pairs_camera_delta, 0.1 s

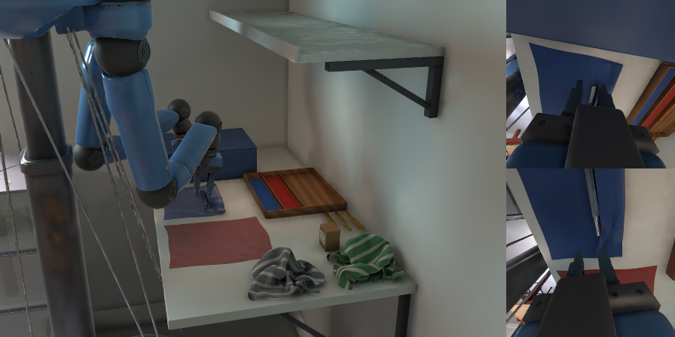R -156 71 1638, -11 91 39, 97 1 25, 30. L -204 15 1790, 16 91 38, 96 -23 15, 30. Base. Camera 709, -1 -94 -35

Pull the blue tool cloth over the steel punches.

R: position x=+23 y=+5 z=-19 rotation rx=-1.4 ry=+1.6 rz=-2.9 | L: position x=+4 y=+2 z=-1 rotation rx=-0.1 ry=-0.4 rz=+1.0 grip=+9 | base forward=+0 left=+0 turn_left=+0.0
